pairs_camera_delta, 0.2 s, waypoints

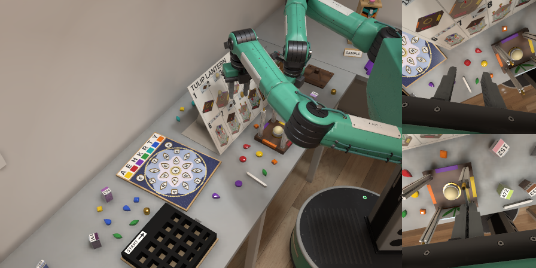R 324 -135 1505, 1 69 73, 62 -58 53, 2. L 129 -140 1384, 1 69 72, 97 -17 16, 40. Base. Camera 1176, -1 -68 -73

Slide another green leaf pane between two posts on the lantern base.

R: position x=+1 y=+47 z=+49 rotation rx=+0.2 ry=-0.1 rz=-0.7 grip=-2 | L: position x=+0 y=+0 z=+0 rotation rx=+0.6 ry=+0.1 rz=+0.1 | base forward=+0 left=+0 turn_left=+0.0
